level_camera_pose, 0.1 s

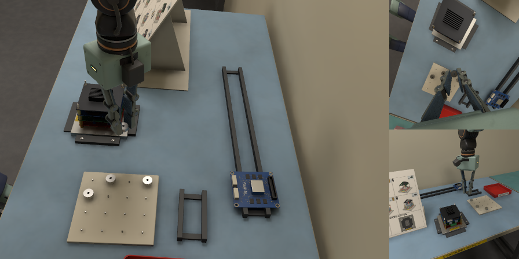R -92 542 515, 0 100 0, 74 0 68, 18. Base. Camera 675, 7 73 68, 100 -9 0
R477635379500600500574500568018 B500500500

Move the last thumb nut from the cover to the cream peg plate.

R479637366500600500592500539009
